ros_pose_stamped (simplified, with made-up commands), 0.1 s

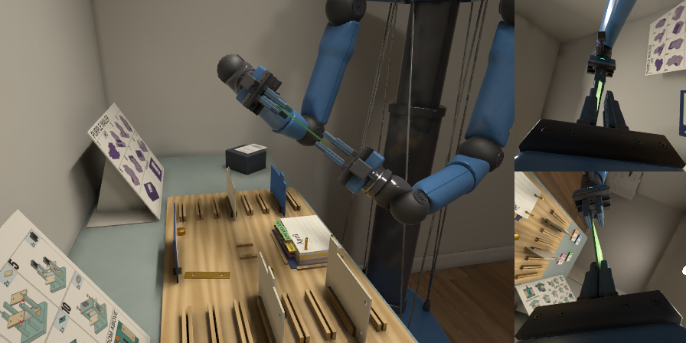R 484 -214 343, 43 85 -30, -39 47 79, 6. L 450 -127 277, 5 -85 52, 38 -46 -80, 16. Base. Camera 1171 103 489, -82 -45 -36, -49 87 1
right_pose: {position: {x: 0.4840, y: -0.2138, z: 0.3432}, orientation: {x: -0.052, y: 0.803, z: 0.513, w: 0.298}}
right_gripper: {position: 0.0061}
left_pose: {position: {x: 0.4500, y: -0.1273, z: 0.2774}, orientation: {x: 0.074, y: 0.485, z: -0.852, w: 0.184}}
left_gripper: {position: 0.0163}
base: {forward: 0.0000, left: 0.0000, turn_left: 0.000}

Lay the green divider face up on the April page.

right_pose: {position: {x: 0.4846, y: -0.2135, z: 0.3423}, orientation: {x: -0.052, y: 0.802, z: 0.515, w: 0.297}}
right_gripper: {position: 0.0004}
left_pose: {position: {x: 0.4516, y: -0.1476, z: 0.2891}, orientation: {x: 0.073, y: 0.486, z: -0.852, w: 0.184}}
base: {forward: -0.0001, left: -0.0001, turn_left: 0.000}
